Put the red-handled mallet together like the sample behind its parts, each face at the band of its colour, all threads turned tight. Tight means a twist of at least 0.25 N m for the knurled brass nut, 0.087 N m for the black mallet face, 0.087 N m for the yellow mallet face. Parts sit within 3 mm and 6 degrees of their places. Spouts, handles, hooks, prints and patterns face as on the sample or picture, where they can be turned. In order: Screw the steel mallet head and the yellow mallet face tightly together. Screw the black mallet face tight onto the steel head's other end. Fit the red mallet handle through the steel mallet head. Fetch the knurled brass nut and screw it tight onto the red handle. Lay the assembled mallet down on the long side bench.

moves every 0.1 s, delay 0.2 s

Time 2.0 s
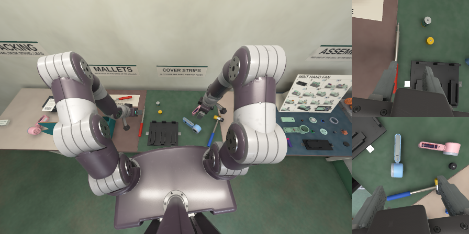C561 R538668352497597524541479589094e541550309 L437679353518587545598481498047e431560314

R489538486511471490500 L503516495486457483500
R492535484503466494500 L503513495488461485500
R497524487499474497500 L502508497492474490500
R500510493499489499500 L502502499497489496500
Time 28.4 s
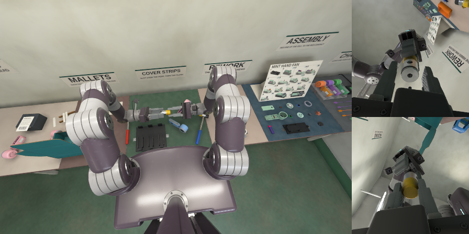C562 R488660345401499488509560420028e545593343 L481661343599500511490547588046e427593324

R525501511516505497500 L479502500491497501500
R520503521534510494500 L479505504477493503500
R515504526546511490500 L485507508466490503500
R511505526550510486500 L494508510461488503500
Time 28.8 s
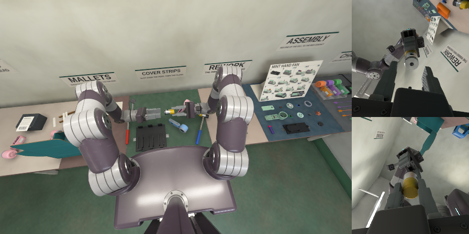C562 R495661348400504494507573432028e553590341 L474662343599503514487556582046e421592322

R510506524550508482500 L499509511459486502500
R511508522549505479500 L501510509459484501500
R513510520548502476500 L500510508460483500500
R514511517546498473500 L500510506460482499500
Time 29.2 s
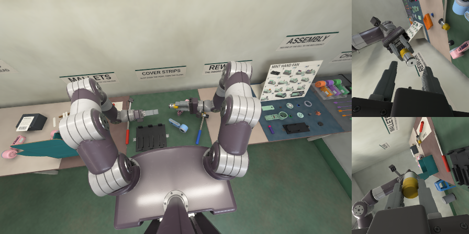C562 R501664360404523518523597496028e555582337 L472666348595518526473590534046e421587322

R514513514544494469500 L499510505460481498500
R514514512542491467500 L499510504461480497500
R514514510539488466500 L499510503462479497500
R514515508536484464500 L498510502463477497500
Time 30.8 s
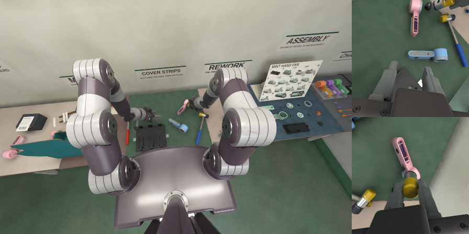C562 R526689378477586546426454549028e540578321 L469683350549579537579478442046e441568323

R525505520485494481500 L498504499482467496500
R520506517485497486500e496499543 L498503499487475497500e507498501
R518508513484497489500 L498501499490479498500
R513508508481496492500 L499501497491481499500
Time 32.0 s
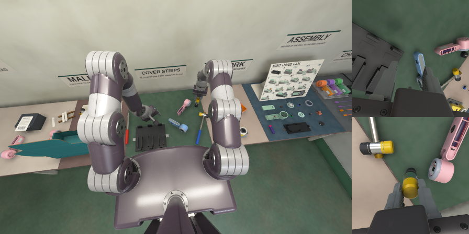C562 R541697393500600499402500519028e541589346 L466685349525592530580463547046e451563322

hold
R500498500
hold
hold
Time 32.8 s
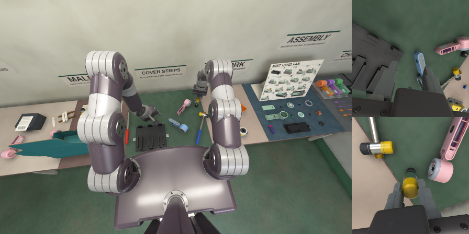C562 R541697394500600499402500520028e541589347 L466685350525592530580463547046e451563322

R502515506
R503519507501500500500
R503519507502500500500
R501515503
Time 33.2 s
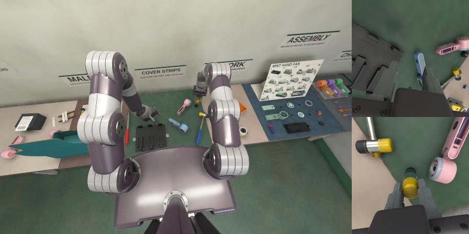C562 R542703396500600498402500520028e542596348 L466685350525592530580463547046e451563322

R500510500
R499505499
R500503499
R500502499
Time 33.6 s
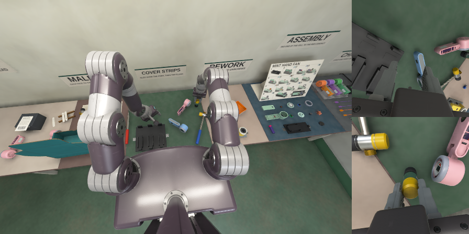C562 R543709398500600500402500520028e542601349 L466685350525592530580463547046e451563322

hold
hold
R500502499500512500500
R500502499500533499500
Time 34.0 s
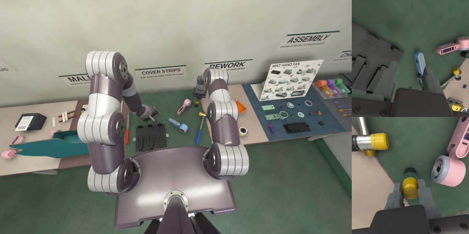C561 R543709398500600500402500522028e542602349 L466685350525592530580463547046e451563323

R500503499500548499500
R500503499500553499500
R500503499501554499500
R500503499501554499500
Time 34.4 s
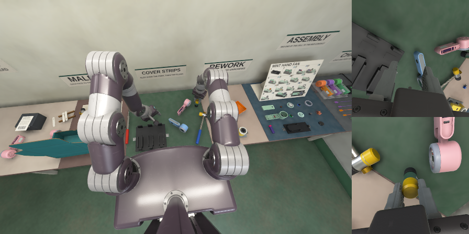C561 R543709398500600499431501573028e542602349 L467685350525592530580463547046e452563323

R500503499500554500500
R500503499500554500500
R500503499501554499500
R500503499501554499500
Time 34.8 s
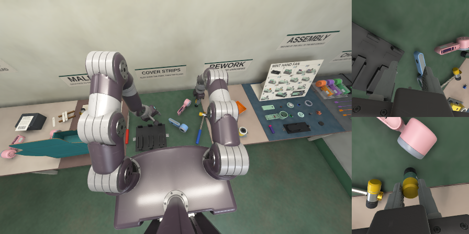C561 R543709398500600499504501600028e542602349 L466685350525592530580463547046e451563323

R500503499500554499500
R500503499500554500500
R500503499501554500500
R500503499501554499500
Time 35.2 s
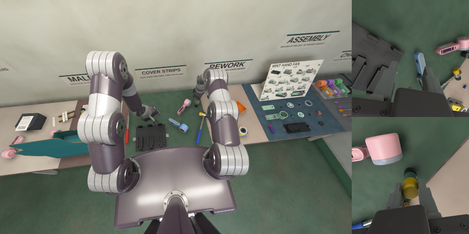C561 R543709398500600499575500566028e542603349 L467685350525592530580463547046e452563323

R500503499500554499500
R500503499500554499500
R500503499501554499500
R500503499501554499500
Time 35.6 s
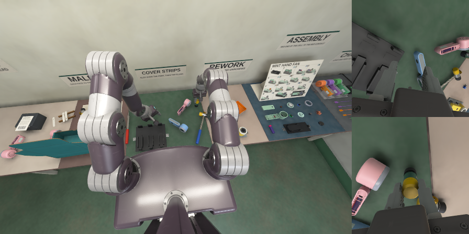C561 R543709398500600499598499482028e542603349 L467685350525592530580463547046e452563323

R500503499501554500500
R501503499501554500500
R500503499500554499500
R500503499500554499500
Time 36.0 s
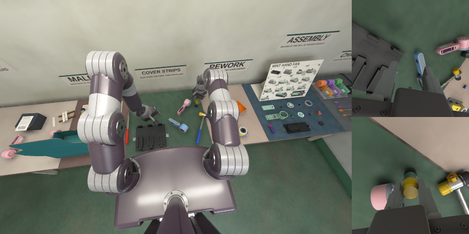C561 R543709398500600500564500423028e542602349 L466685350525592530580463547046e451563323

R500503499500542499500
R500503498501521500500
hold
R500503499500501500500
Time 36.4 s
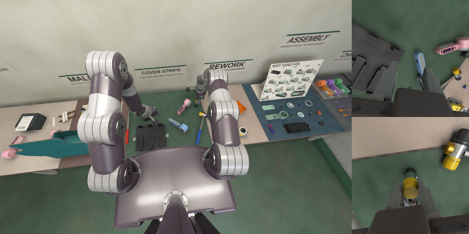C561 R543709398500600500511500401028e542603349 L466685350525592530580463547046e452563323

hold
hold
hold
R500491498 L501499499500498497500
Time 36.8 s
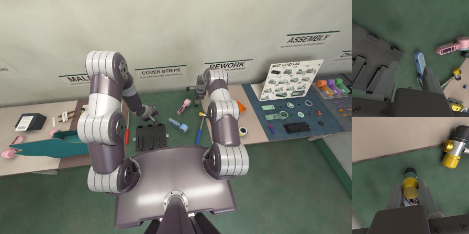C561 R543709398500600500511500401028e542603349 L466685350525592530580463547046e452563323

R501477497501499499500 L503497499500495493500
R504461492502494497500 L503496498500494490500
R506454483504488495500 L503495497500493488500
R508453477509480493500 L502494498500493487500
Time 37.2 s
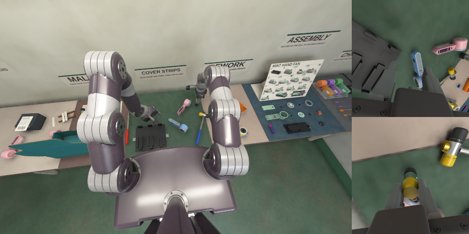C562 R544698395503600503517502401028e542593346 L468684349533589532572455553046e449564322

R508457474513474492500 L503494499500493488500
R503466477516477496500 L503495499500494489500
R497475483519484502500 L503496500499495489500
R492485488519490507500 L502496501499495489500
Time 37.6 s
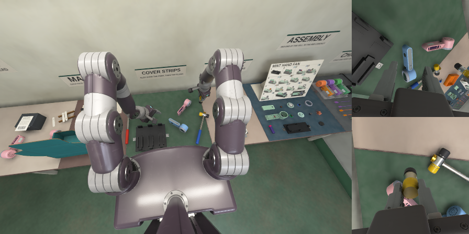C562 R546682387506596526547520414028e542569337 L469682350544582535557444559046e444565324

R488495491517494509500 L502495501499495490500
R487501493516493507500 L502495500499496491500
R486504497516479500500 L502494500499496490500
R485506499516464491500 L503493501499495488500
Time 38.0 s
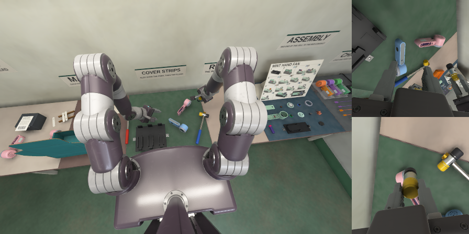C562 R541680384492586550556546431028e544566328 L470680350554576537544437564046e440567325

R485506500515456484500 L503493502498495488500
R485506501515455481500 L502493501498496488500
R485506501516455480500 L502492501498496488500
R484506501518456480500 L502492501498497487500
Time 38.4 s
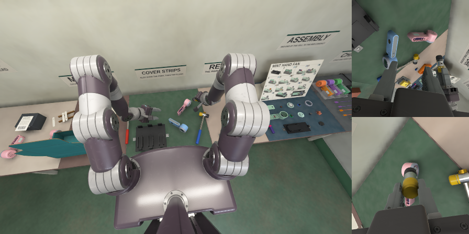C562 R535682384478578558590539481028e547571329 L471678351563568539530433568046e435570325

R484505502520457481500 L502492500498497487500
R483505502522458481500 L502491500497497488500
R483504501524459481500 L503491500497498488500
R482503501526460482500 L503491500497499488500
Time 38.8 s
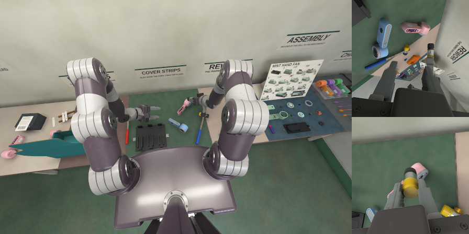C562 R528685386461570560587506549028e549579331 L472674352572557540514432572046e430573326

R482502501528461483500 L502492499497499488500
R482501500529462483500 L502492498496500488500
R482500499532463483500 L502491498496500489500
R482498497534464485500 L502491497496500489500
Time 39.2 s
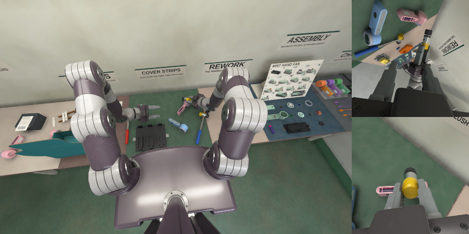C562 R519687386441557557534453581028e550587332 L473671352582544537499436577046e427576327

R482496494535465486500 L502491497496501489500
R482495492536466487500 L502491496496502489500
R482494490538468488500 L501491495495502489500
R483492487540469489500 L501492495495502489500
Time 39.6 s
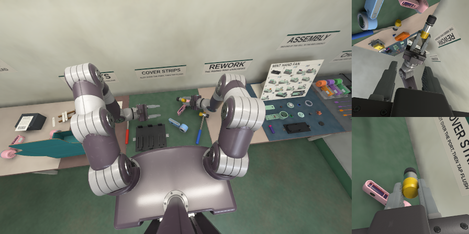C562 R512686384426545550488418556028e552595332 L474667351588534534492441580046e424579327

R484490483541470491500 L502492494495503489500
R484488479541470493500 L501491494495503490500
R485485475542471496500 L501492493494504490500
R486482471543472498500 L501492493494504490500
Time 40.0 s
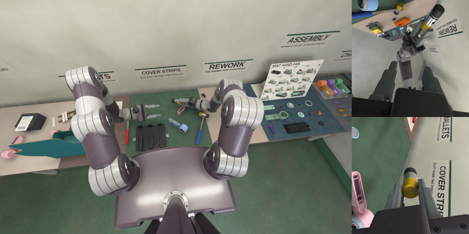C562 R504681376410529533463410479028e552601331 L475664349594521527486451586046e421582328

R487478466544474501500 L501492492494504491500
R488474461545474504500 L501492491494505491500
R490470457543476507500 L500493491494506491500
R493467456540479509500e495500474 L500493491493505491500e498507503
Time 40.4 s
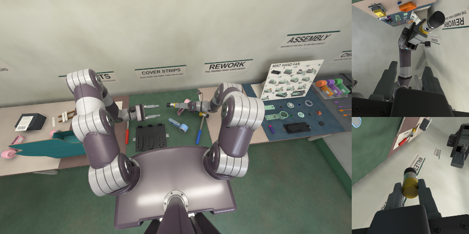C562 R499674363402516513480439423028e552602328 L475661346597511520486460591046e420586329

R495467459533482510500e495497476 L500494491494505493500
R497471465526486510500e497492489 L500495492495505494500e499503502
R499483480515492507500 L500497495
R500493494
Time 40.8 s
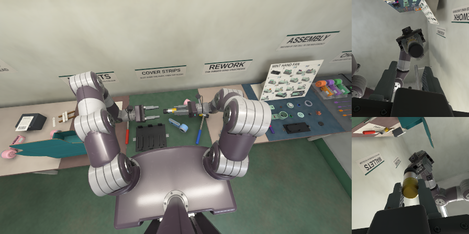C561 R496662346400502491509485402028e550600321 L475659343599502512489470595046e419590330

L500499500500500499500
hold
hold
hold
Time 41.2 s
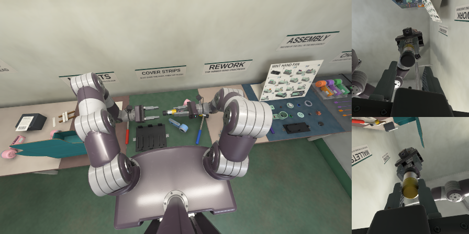C562 R496660345401500488512489401028e550599320 L475659343599500511489471595046e419591330

hold
L501499499
hold
L501499498
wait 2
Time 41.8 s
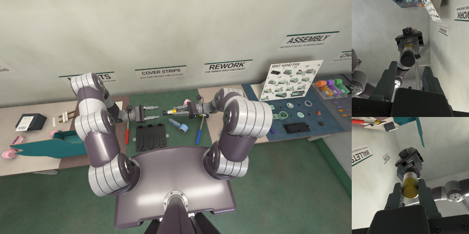C562 R496660345401500488511489401028e550599320 L475659342599500511489471595046e419590330

hold
L507503498
L514506498
L519504499
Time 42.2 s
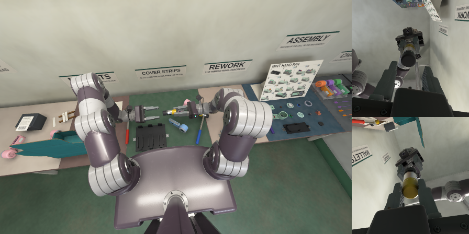C562 R496660345401500488511489401028e550599320 L476660342599500511489471595046e420591331

L519501500
L514500500
L508499500
L504499499500499499500
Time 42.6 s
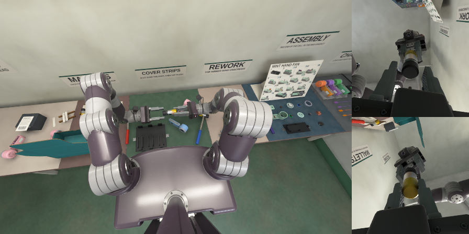C562 R496660345401500488511489401028e549599320 L483661342599500511489471595046e426592333

hold
L500499499
L500499499500500500460
L500499499500500500460
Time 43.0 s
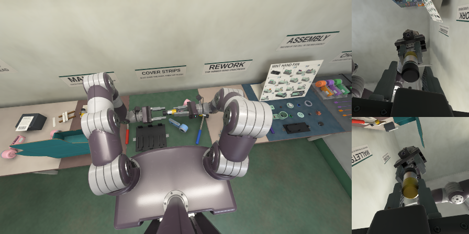C562 R496660345401500488511489401028e550599320 L484661343599499512488471595046e427593333

L500499499500500500466
hold
R500499499496500500500 L500499499504500501500
R500499499477500497500 L500499499524500503500
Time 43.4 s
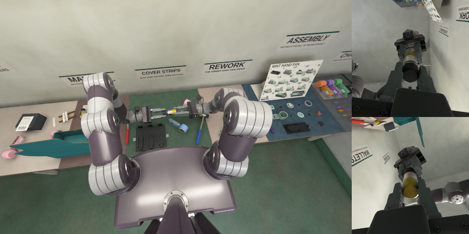C562 R496660345401500488511488401028e550599320 L484661343599500512488471595028e427593333

R500499498457500494500 L500500499544500505500
R500499498447501493500 L500500499553500507500
R500499498445501494500 L500499499555500507500
R500499499445500494500 L500499499555500507500
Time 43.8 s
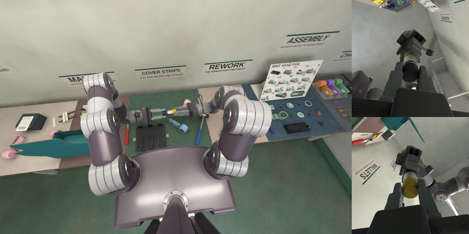C562 R496660345401501489508439421028e550597323 L484661343599499512491426566028e427593333

R500499499445500494500 L500499499555500507500
R500499499445500494500 L500499499555500507500
R500498498445499494500 L500499498556501507500
R500498498445499494500 L500499498556501507500
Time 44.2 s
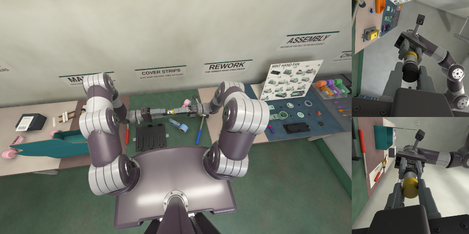C562 R496660345401500489500400492028e551596327 L484661343599500513501401490028e427592332

R500499498445499494500 L500499498555501507500
R500499499445500493500 L500500499555500507500
R501499499445500493500 L500500499555500507500
R500498499445499494500 L500499499555500507500
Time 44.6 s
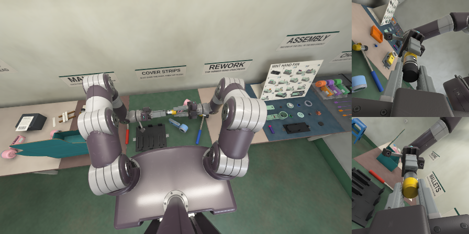C562 R496660345401501489492428568028e551595330 L484661343599499512509441420028e427593332

R500498499445500494500 L500499499555500508500
R500499498445500493500 L500500498555500508500
R500499498445500493500 L500500498555500507500
R500499499445500494500e500499503 L500500499555500508500e500499501
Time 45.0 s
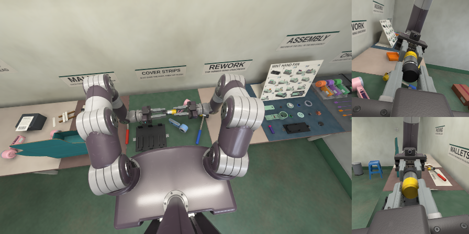C562 R496660345401501489489513599028e552594333 L484661342599499512512530405028e427593331

R500498499445500494500 L500500499556499508500
R500499499445500493500 L500500499555499507500
R500499499445500493500 L500500499555499508500
R500498499445500494500 L500500499555499508500
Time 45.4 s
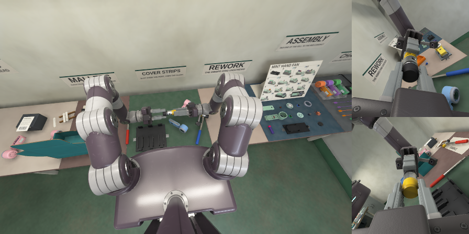C562 R496661345401501489493576565028e552594335 L484662342599499512507586450028e427594331

R500499499445500493500 L500500499555500508500
R500498499445501493500 L500500499555500508500
R500499498445501493500 L500500499555499507500
R500499498445500494500 L500500499555499507500
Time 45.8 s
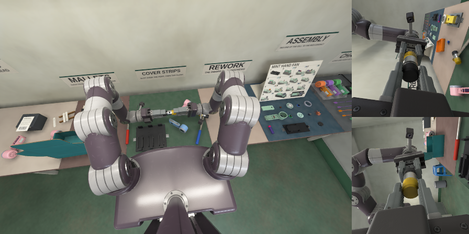C562 R496661345401501489502599488028e552594338 L484662342599499511497595530028e428594329

R500499499445501494500 L500499499555499507500
R500498499445501493500 L500499500556499507500
R501498499449500494500 L500499499552499506500
R500499498468500497500 L500500499532499504500
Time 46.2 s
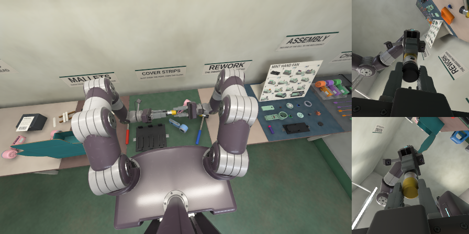C562 R496661345401501489510557419028e552593340 L484662343599499511490541590028e428594327

L500500499512500502500
R500498499
hold
L500499499
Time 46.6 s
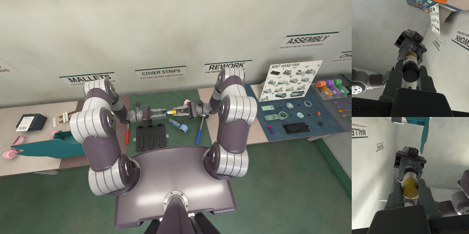C562 R496661345401501488511532406028e553593341 L484662343599499511489513598028e429594327

hold
R500498498
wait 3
R500498498500500500512
hold
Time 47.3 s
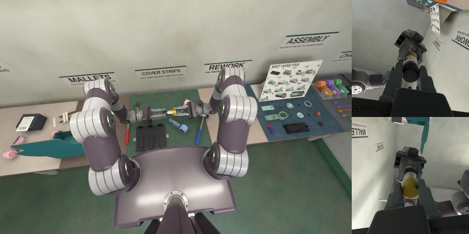C562 R496661345401501489511532406028e553593341 L484662342599499511489514598028e429594327

R500499499500500501500
hold
R500499499512500502500 L500499499488500498500
R500499499534500504500 L500499499466500496500
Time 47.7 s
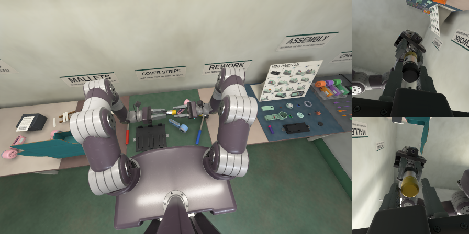C562 R496661345401500489511532406040e553593341 L484662343599500512488514598028e429594327

R500499499549500506500 L500499499451500494500
R500500498553499506500 L500499499447500493500
R500500498554499506500 L500499498446500493500
R500499499554500507500 L500499499446500493500
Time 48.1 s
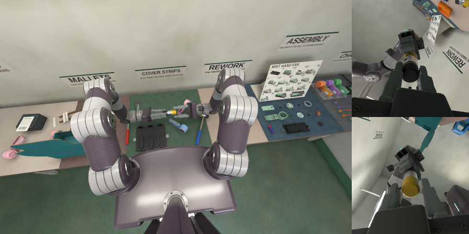C562 R496661345401500489507576435040e552593339 L484662343599500512491563577028e428594328

R500499499554500507500 L500499499446500493500
R500499499554500507500 L500498499446500494500
R500499499555499507500 L500499499446500494500
R500499499554500506500 L500499499447500493500
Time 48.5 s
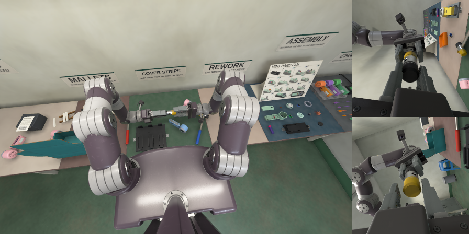C562 R496661345401500489499599511040e552594337 L484662343599500512500600507028e428594329

R500499499554500506500 L500499499446500493500
R500499499554500507500 L500499499446500493500
R500499499543500505500 L500499498458500495500
R500500498520500502500 L500499498480500497500
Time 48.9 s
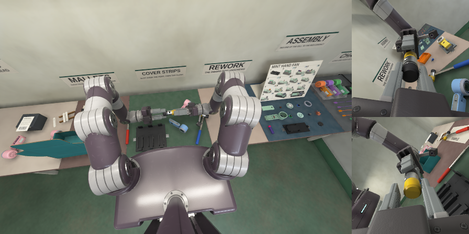C562 R496661345401500489490551585040e552594335 L484662343599500512509566426028e428594330

L500498499495500499500
R500499499500500500500
R500499499500500500460
R500499499
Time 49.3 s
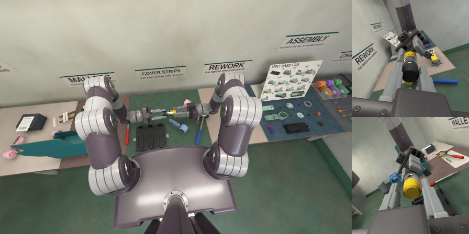C562 R496661345401500489490535593040e552594335 L484662343599500512510551415028e428593330

hold
hold
R500499498488500499500 L500499500512500501504
R500499498467500496500e500501500 L500499500533500504500
